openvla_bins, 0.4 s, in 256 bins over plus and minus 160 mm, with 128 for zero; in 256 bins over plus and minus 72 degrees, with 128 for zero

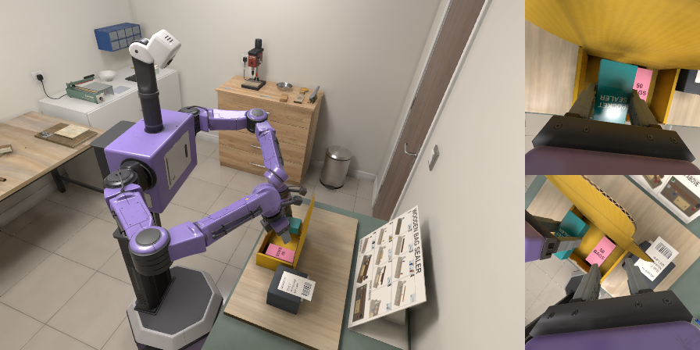R 68 201 1028, 28 64 71, 49 54 -68, 45. L 97 189 1204, 22 89 41, -34 46 -82, 57. Base. Camera 991, 6 -80 -59

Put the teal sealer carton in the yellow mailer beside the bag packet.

148 139 96 130 93 104 96 128 128 128 128 128 128 144 128 128 128
